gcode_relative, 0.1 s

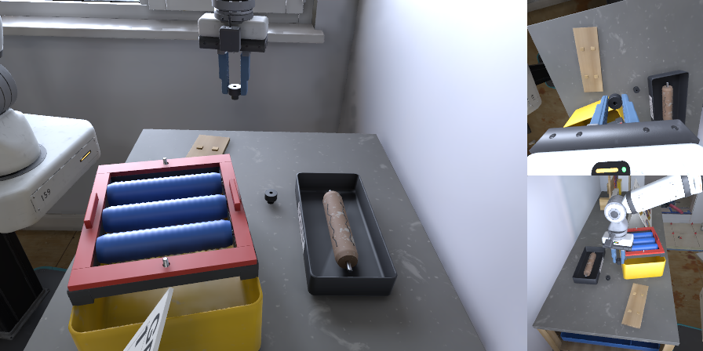R 564 53 214, 0 0 -100, 100 5 0, 24. Camera 713 -589 482, -11 81 -58, 99 16 3

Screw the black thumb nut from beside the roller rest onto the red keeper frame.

G91 G1 X-10.9 Y-22.9 Z3.3 A0.0 B-0.1 C8.6 S0.2
